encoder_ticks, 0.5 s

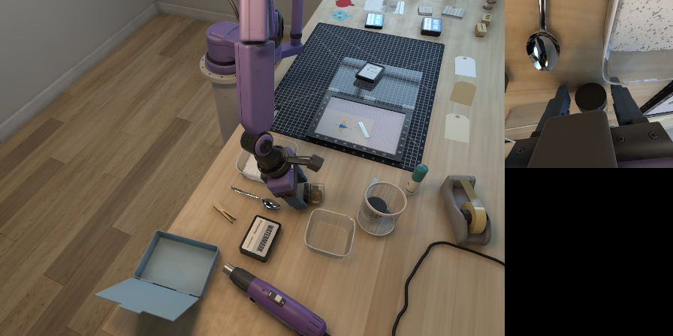R joints -35 60 41 117 46 36 52, 435 31 26, 9 42 -90, -89 43 11, 59. Camera 818 -189 683, -59 17 -79, 34 94 -6
1644,2728,2519,3381,2569,2462,2640,59

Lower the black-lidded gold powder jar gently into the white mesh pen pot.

1647,2722,2493,3389,2553,2468,2660,34
